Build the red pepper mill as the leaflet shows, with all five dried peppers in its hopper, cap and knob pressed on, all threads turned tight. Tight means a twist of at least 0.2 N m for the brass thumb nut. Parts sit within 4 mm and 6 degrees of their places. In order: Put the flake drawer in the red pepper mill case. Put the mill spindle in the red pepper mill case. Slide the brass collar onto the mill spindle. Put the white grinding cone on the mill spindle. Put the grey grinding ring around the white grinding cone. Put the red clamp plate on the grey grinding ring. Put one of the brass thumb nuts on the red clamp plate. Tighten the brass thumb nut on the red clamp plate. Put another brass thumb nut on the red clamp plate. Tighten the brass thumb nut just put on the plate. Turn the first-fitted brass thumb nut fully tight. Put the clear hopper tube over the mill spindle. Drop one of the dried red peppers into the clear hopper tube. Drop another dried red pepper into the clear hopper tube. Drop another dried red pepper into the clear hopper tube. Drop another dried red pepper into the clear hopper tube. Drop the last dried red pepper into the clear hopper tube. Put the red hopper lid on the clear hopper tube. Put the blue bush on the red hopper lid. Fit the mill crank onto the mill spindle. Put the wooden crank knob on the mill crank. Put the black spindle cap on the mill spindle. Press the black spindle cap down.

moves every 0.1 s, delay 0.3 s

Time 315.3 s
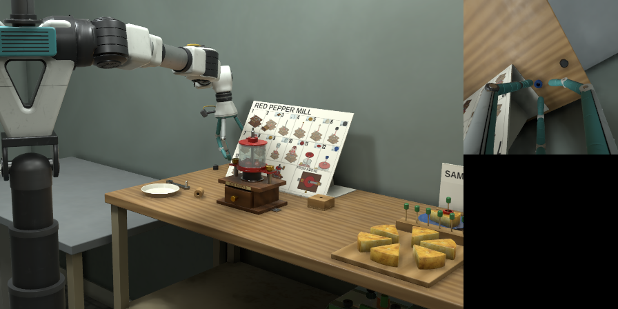C513 R503628815514599494529501596040t500474700i523513700m477513699e477537728

R498499497
hold
hold
hold
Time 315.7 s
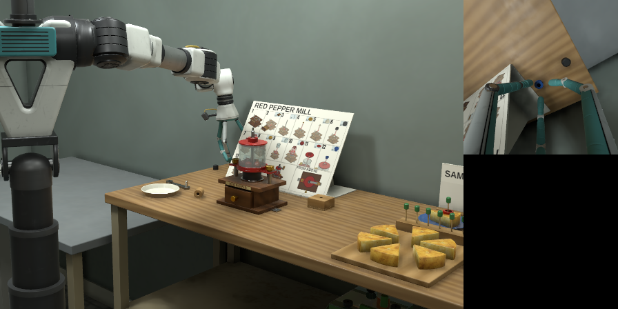C513 R504630815513599494530501595040t500474700i523513700m477513699e476538729

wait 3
R497497495
hold
hold
R498497496
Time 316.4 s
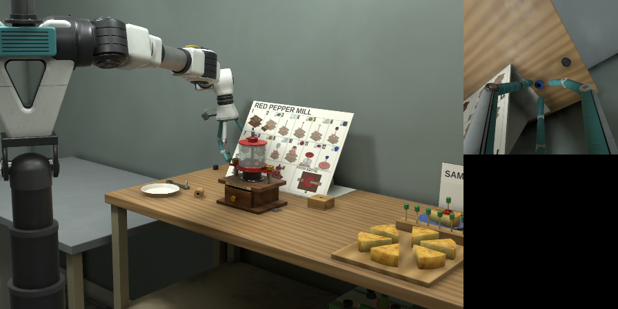C513 R504630815514599494530501595040t500474700i523513700m477513699e476538729

hold
hold
hold
R502499496
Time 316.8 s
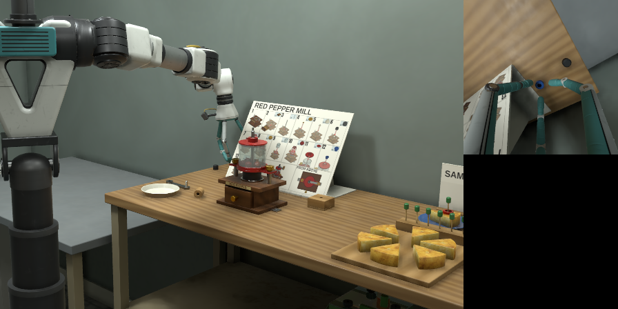C513 R503630814514599494530501595040t500474700i523513700m477513699e477538728

R505502495
R505509495
R504516495
R502518495
R502517495
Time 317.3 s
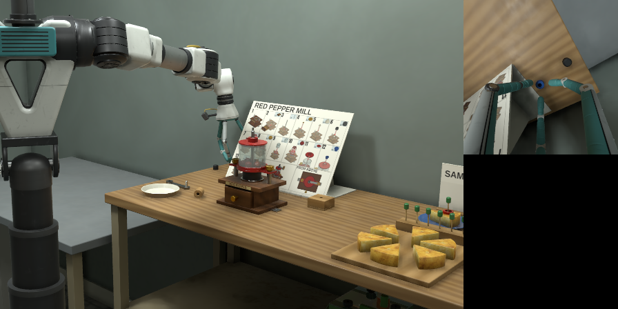C513 R504630814514599494530501595040t500474700i523513700m477513699e477538728

R501512496
R500508495
hold
R498500496
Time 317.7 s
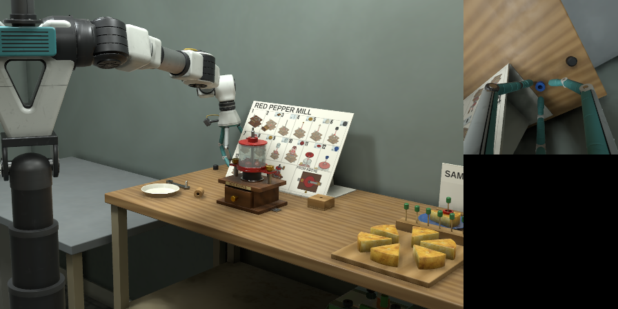C513 R506636814513599494530502595040t500474700i523513700m477513699e474541729

hold
hold
hold
hold
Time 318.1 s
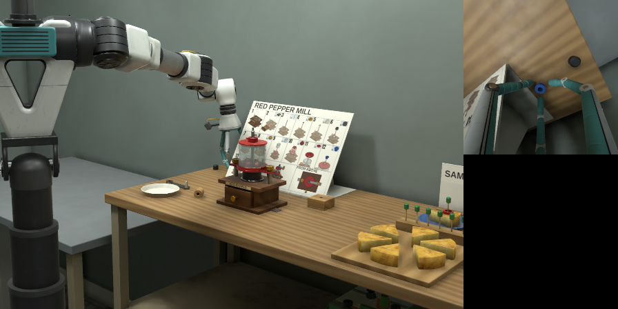C513 R506639813513599494530502595040t500474700i523513700m477513699e473543730

hold
hold
R498497495
hold
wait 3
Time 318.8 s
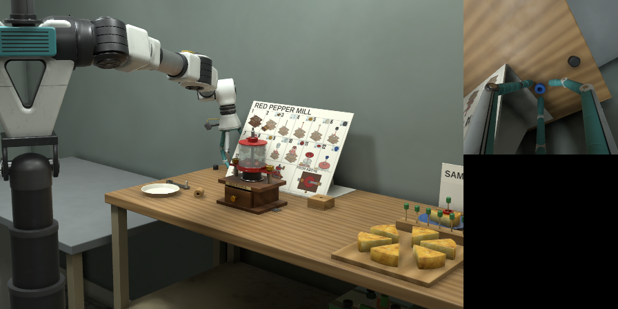C513 R506639814513599494530501595040t500474700i523513700m477513699e472543730

Rt500506500i495497500m505497500
Rt500512500i490494500m510494500
Rt500512500i489493500m510494500
Rt500502499i497498499m502499499
Rt500505498i493496497m507496497
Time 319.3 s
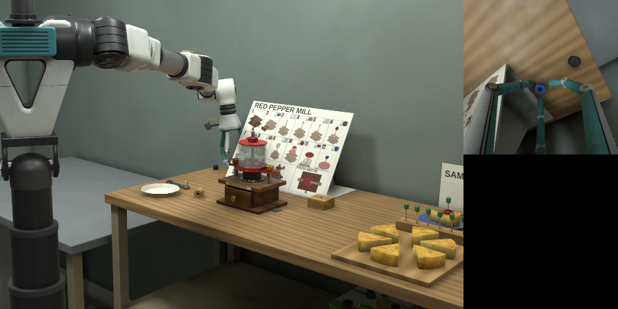C513 R506639813514599494530501595038t500475700i522513700m478513699e473543730

Rt500509496i488493494m512493495
R497491496t500511497i486492495m513492496
R495478497e505489498
R493461498e512480495
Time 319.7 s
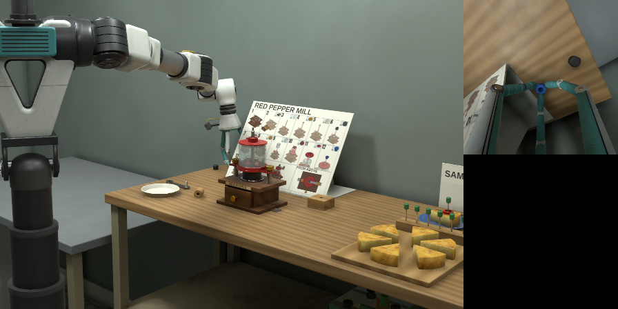C513 R506639813514599494530501595021t500484699i515508699m485509699e473543730

R492446498i486492495m512494496
R490436497500499500500
R489432494500497500500
R487436485500492501500
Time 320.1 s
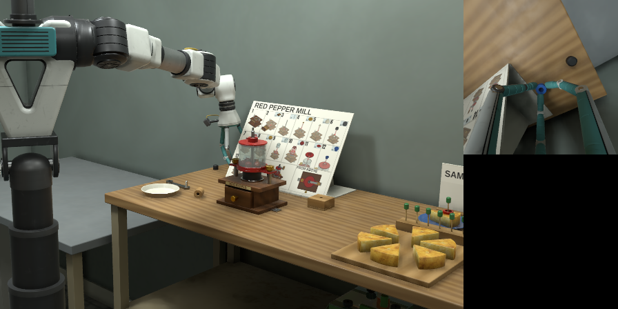C513 R505634814514599494530501595018t500486699i514508699m486507699e476539728

R483444471500486501500
R479454459500481501500
R477461452500478501500
R476465449499477501500
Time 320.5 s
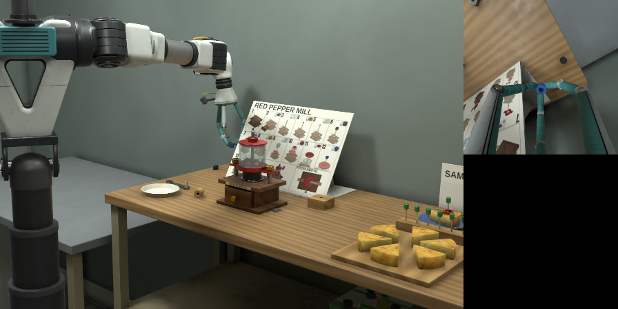C513 R502613813514599495527501596018t500486699i514508699m486508699e485530723

R475467450499476501500
R474468450499476501500m513495496
R474468450499476501500
R475468449499476501500
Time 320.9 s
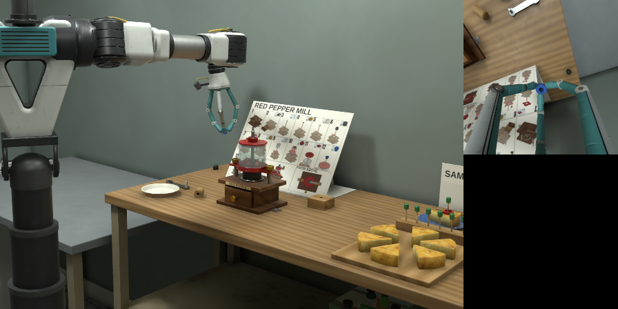C513 R495599799514599499504500600018t500486699i514508699m486508699e499524708

R475468450499476500500
R475468450499476500500
R475468451499476500500
R478471454499478500500e511495469
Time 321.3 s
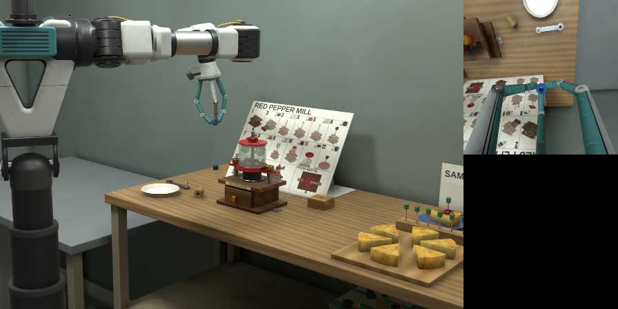C513 R487589783514599503476500597018t500486699i514508699m487509699e507519694

R481475461500481500500
R485481470500486500500
R489488480499490500500
R493492488499494500500
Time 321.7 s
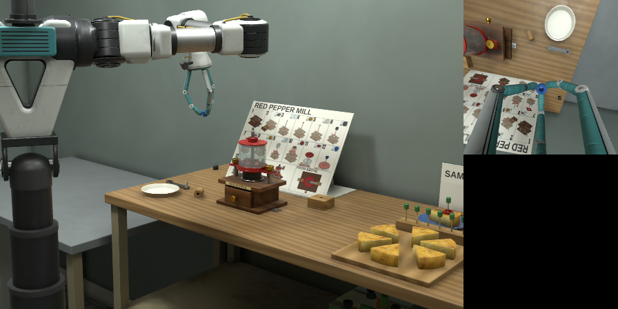C513 R479578768513599506451501587018t500486699i515508699m487509699e512515682

R496495493
R498496495
R499497497500499500500
R499498498
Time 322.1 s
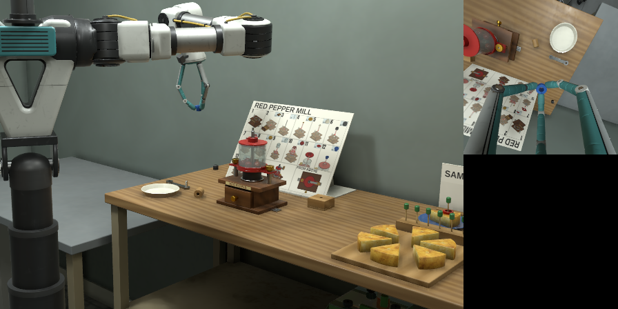C513 R475574760512599508439501579018t500486699i515508699m487509699e514515676

hold
hold
hold
hold
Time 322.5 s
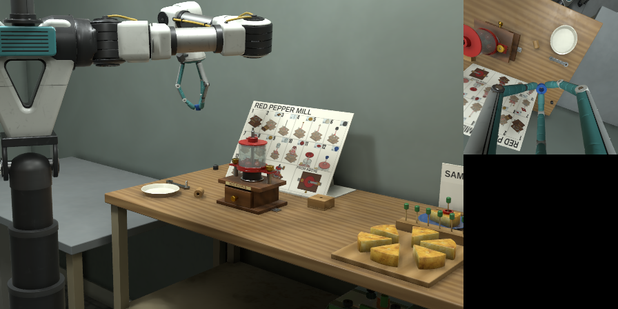C513 R475573759512599508438501578018t500486699i515508699m487509699e514515676

R500499500
R500500501
Ri485493495m512493495
hold
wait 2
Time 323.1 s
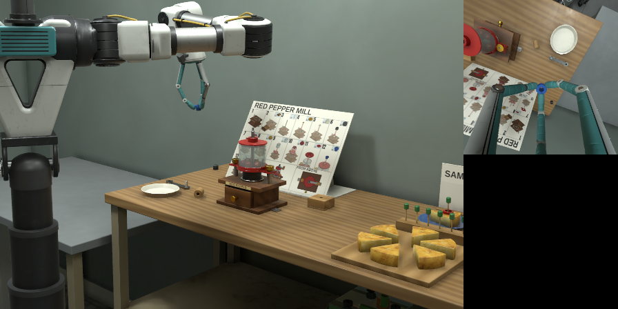C513 R475573760512599508438501578018t500486699i514508699m487509699e514515676

B500500496
B500499484
B499498468
B499498453
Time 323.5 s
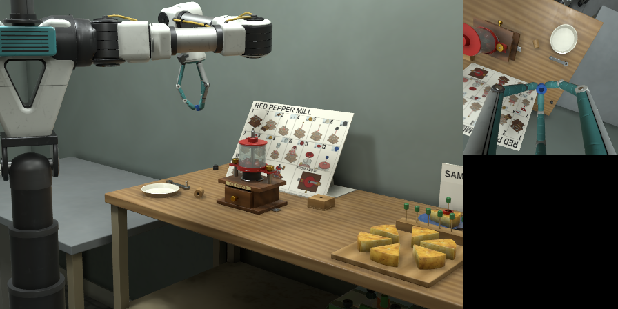C513 R475574760512599508438501578018t500486699i514509699m487508699e514515676

B498497442
B498496435
B498496435
B498497439
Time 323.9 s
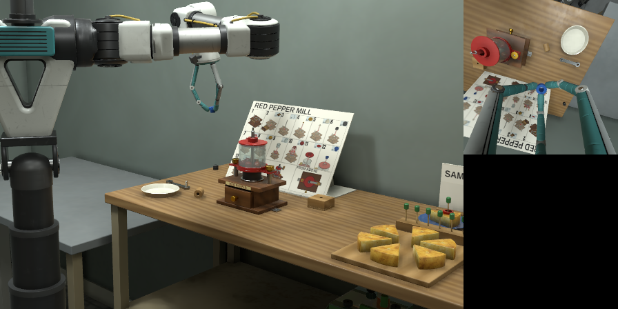C513 R490574748513599507447501585018t500486699i514509699m487508699e518515663

B498498448
B499498460
B500499476
hold
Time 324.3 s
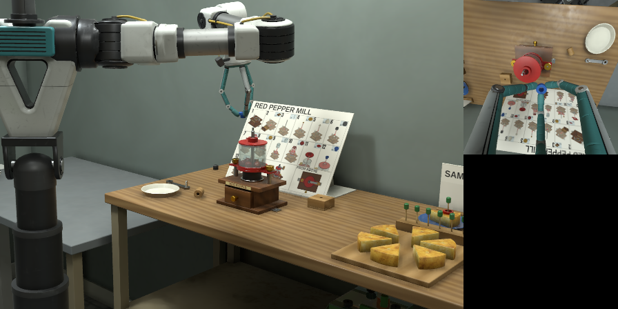C513 R513574723514599504464501593018t500486699i514509699m487508698e524515635

Rt501508498m512495496
hold
hold
hold
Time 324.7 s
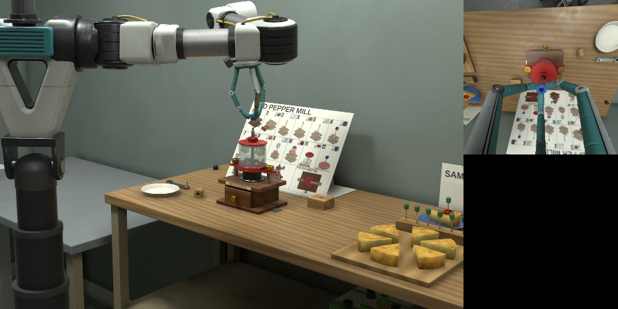C513 R518574715514599503470501595018t500486699i514509699m487508699e524515623

R500492499500500501500
R500486499499500503500
R501491500499500507500
R502502500498500511500
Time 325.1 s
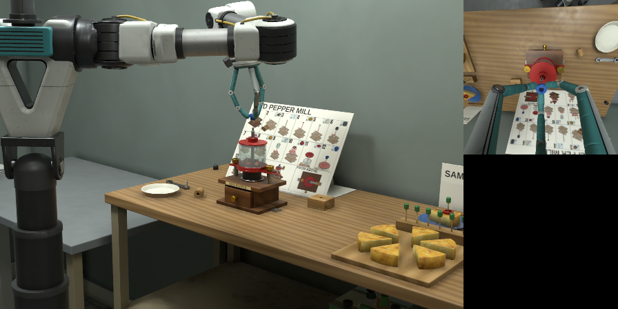C513 R518573715514599503470501595018t500486699i514509699m487508699e524515623

R502512499498499511500
R501515499498500508500
R500512499499500504500
R499508499
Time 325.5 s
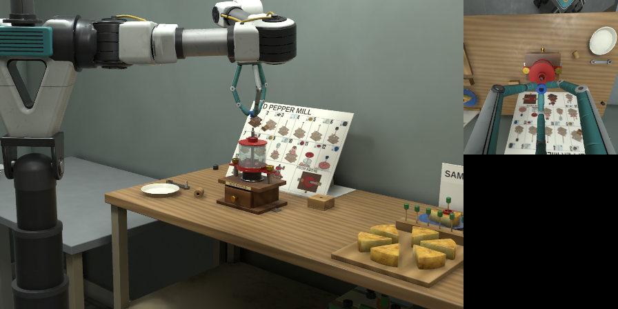C513 R518572715506600502470500595018t500486699i514509699m487508699e524515624

R498505499
R498503499
hold
hold
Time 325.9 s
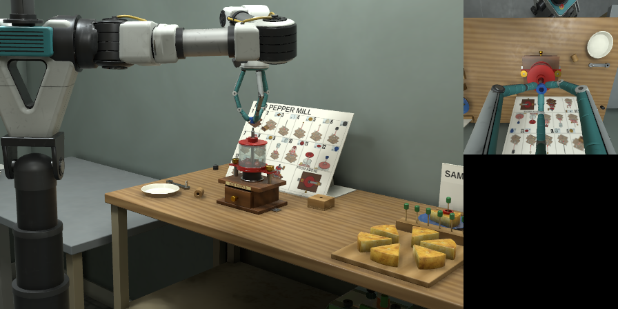C513 R518576715500600500470500595018t500486699i514509699m487508699e524515624

hold
R498499497501500498500
R498500496502500496500
R498501496502500496500
R498503497
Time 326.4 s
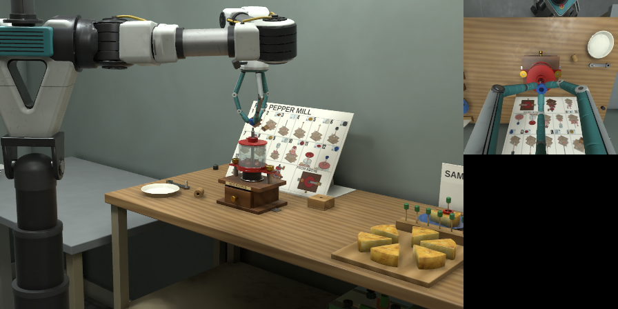C513 R518577715500600500470500595018t500486699i514509699m487508699e524515624

R498506499
R499509499
R499511499
R499511499
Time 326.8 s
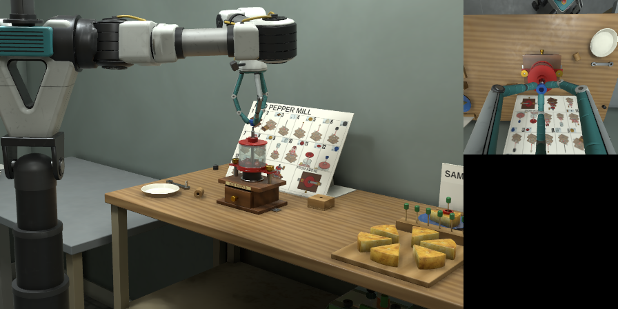C513 R518578714504600502470499595018t500486699i514509699m487508699e524514622

R498508499
hold
hold
R499499499
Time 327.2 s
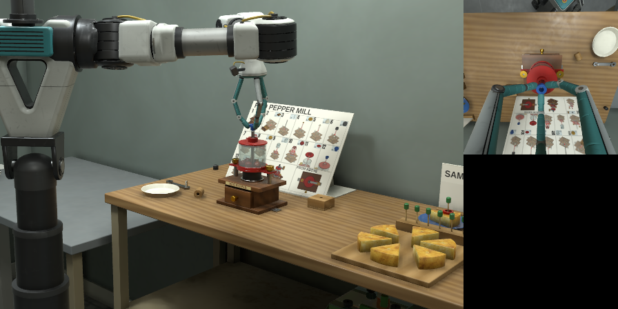C513 R518582714504600502470499595018t500486699i514509699m487508699e524514621

hold
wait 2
R498502499
R497505499
R497508499
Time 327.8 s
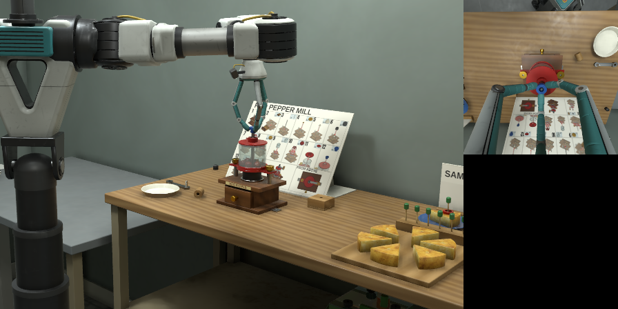C513 R518583714504600502470499595018t500486699i514509699m487508699e524514621

R498510499
R499510499
R499509499
hold
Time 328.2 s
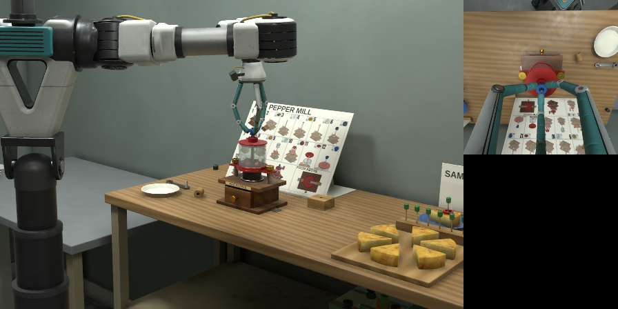C513 R518585714504600502470499595018t500486699i514509699m487508699e524514621

hold
hold
hold
Rt501506498i489494496m509497497
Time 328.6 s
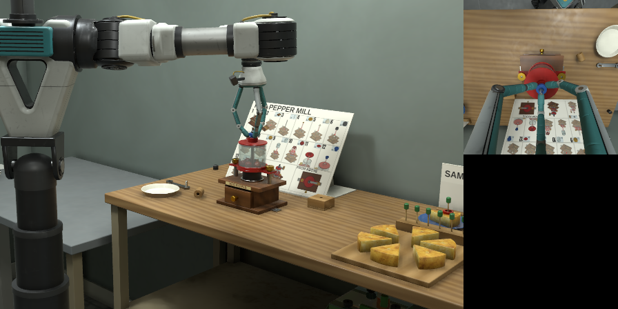C513 R518588714504600502470499595018t500486699i514509699m487508699e524514621

R498499499t500502499i496498499m503499499
R498498499t500499500i501500500m499500500
R498495499t500499500i501501500m499500500
R499485499t500498500i502501500m499501500
R497475500t500498500i502501500m498501500
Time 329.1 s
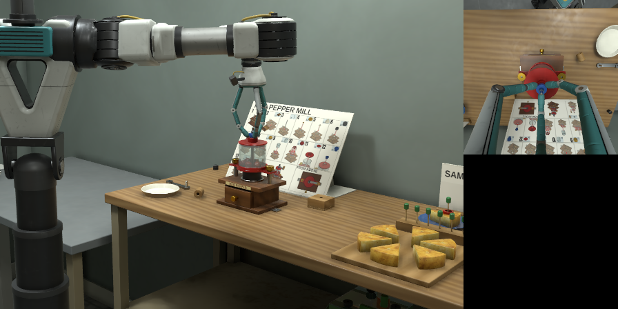C513 R518588714504600502470499595019t500486699i514509699m486509699e524514621

R486469502500502500500t500494500i504502500m495503500
R471473506500504500500t500488500i509505500m490505500
R457491510500506500500t500486500i510506500m489506500
R448511514500508500500
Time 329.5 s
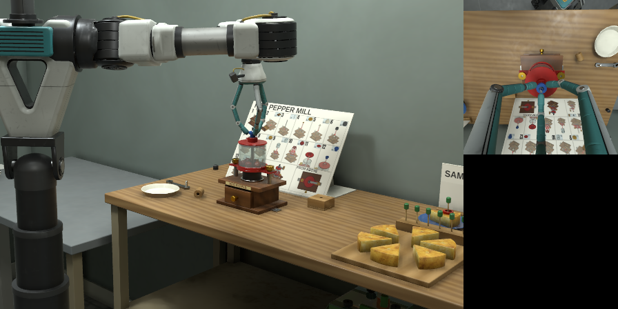C513 R518585714504600502470499595023t500483699i517510699m485510699e524514621

R443526517500509501500m496502501
R442533520500510501500t500499501
R443535523500510502500
R445536526500510502500
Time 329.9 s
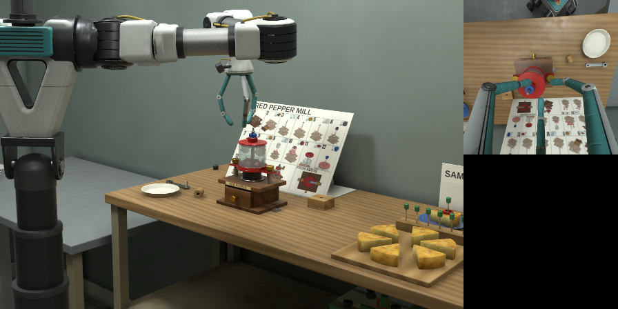C513 R507580718505600502475499597049t500469699i527516700m473516699e525514627

R447536530500510502500
R449536533500510501500e493518552
R451536535501510501500
R453535538501510501500
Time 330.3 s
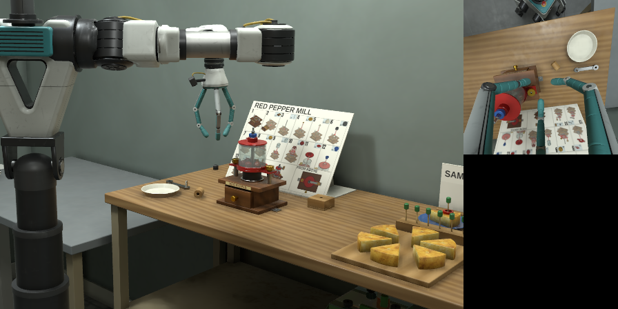C513 R488592725503600501487499599052t500468700i528516700m472517700e525519642

R456536541501511501500
R459536544500511501500
R462536546500510501500
R464535548501510501500e471521551
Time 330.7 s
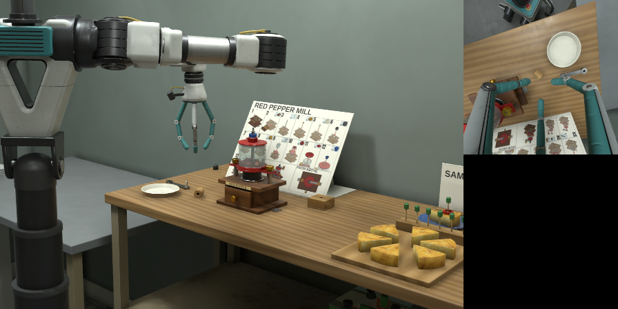C513 R472604737502600501498499600052t500468700i528516700m472517700e521525661

R467534550501510501500
R470533550501509501500
R476530544501508501500
R482526535501506501500
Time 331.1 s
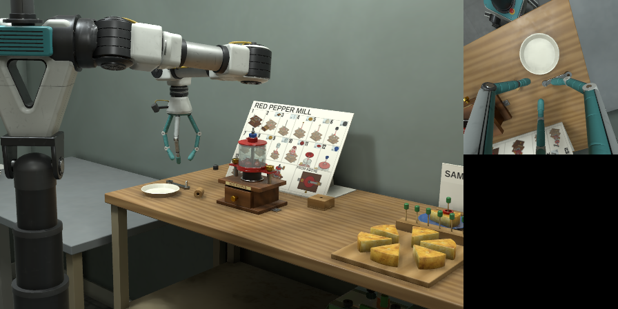C513 R459617753501600499511500599052t500468700i528516700m472517700e512534680

R489520522501504500500
R494514511
R497509503
R498505500
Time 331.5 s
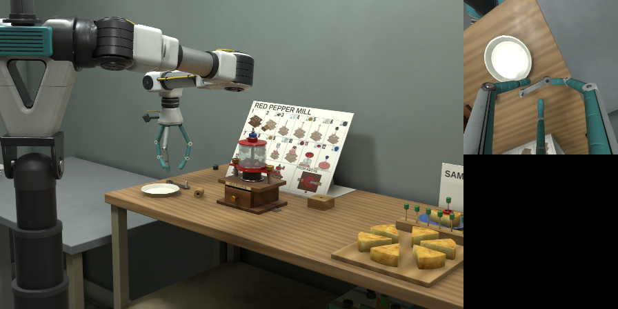C513 R451628768500600499520501598052t500468700i528516700m472517700e502540693

hold
R499500499
hold
hold
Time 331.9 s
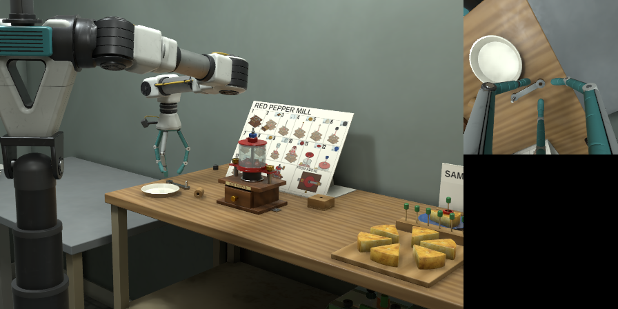C513 R449632771500600500522500598052t500468700i528516700m472516700e499542696

hold
hold
hold
R499498498
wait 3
R500507499t500504500i498498500m503498500
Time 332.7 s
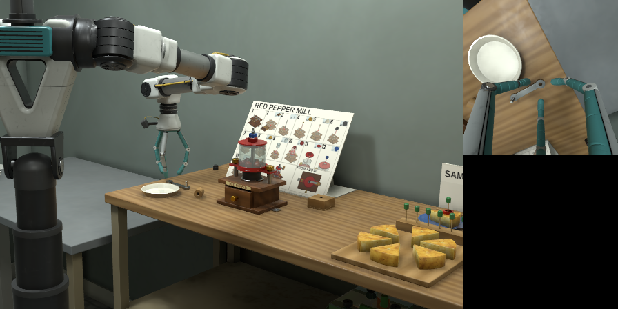C513 R449632771500600500522500598052t500468700i528516700m472516700e499542695

R500515498t500506500i496497500m505497500
R500519498i496497500
R499517499t500503499i496498499m504498499
R499513499t500501500i498499500m501499500
R499509499i499500500
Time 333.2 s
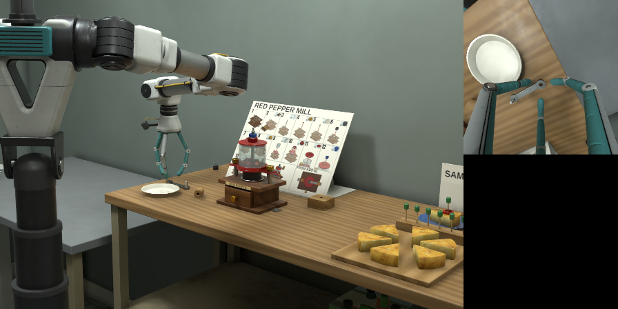C513 R450634771500600500522500598046t500471700i526515700m474515700e499543695

hold
hold
R499500499
hold
